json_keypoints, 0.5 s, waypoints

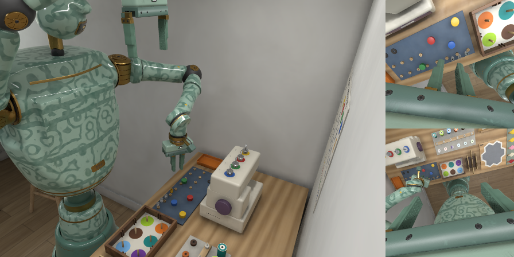R 382 11 712, 6 0 -100, 0 -100 0, 110. L 337 222 211, 0 -1 -100, -58 -81 0, 22. Base. Camera 801 -520 847, -42 78 -46, 87 50 4
{"right": {"points": [374.5, 10.9, 832.2, 381.8, 75.8, 712.3, 381.3, -54.2, 712.4]}, "left": {"points": [337.1, 222.5, 330.9, 325.1, 204.7, 210.9, 349.6, 238.9, 210.8]}, "base": [0.0, 0.0, 0.000]}

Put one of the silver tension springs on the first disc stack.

{"right": {"points": [374.4, 10.9, 832.1, 381.8, 75.8, 712.3, 381.3, -54.2, 712.4]}, "left": {"points": [267.0, 178.2, 171.2, 251.7, 163.0, 51.3, 283.5, 190.5, 51.1]}, "base": [0.2, -0.1, 0.000]}
